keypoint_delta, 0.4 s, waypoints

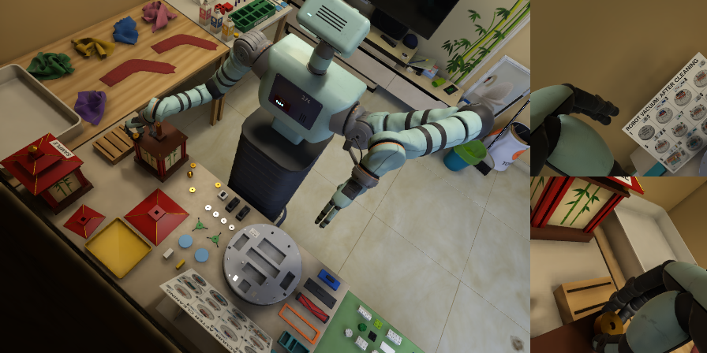R -292 1124 783, 0 100 -1, -100 0 10, 17, tips 13 23 105, 20 52 106, 5 54 105. L 320 679 324, -1 100 0, 60 1 80, 81, tips 13 10 103, 18 -89 104, 3 -90 105. Base. Camera 1320, 19 85 50, 98 -22 0

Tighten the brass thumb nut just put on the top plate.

R500500500505501501496501499t500498500i501501500m500502500 L500500499 B500500500
